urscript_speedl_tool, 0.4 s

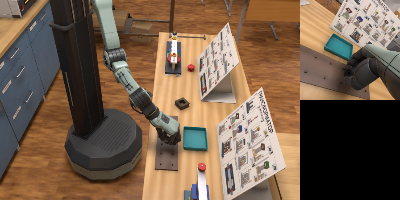R 96 1001 867, 0 100 -1, 96 0 -28, 20, tips 20 35 148, 31 75 150, 8 74 149, -13 49 70. Base. Camera 1053, 1 66 75, 100 -2 0

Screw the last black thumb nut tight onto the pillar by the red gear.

speedl(in_tool([0.187, 0.120, -0.077, -0.01, 0.00, -0.47]), a=5)
rq_move(244)
set_thumb([0.000, 0.014, -0.005])
set_index([-0.002, -0.006, -0.003])
set_middle([0.000, -0.006, -0.003])
set_ring([0.000, 0.004, -0.004])
set_base([0.000, 0.000, 0.000])
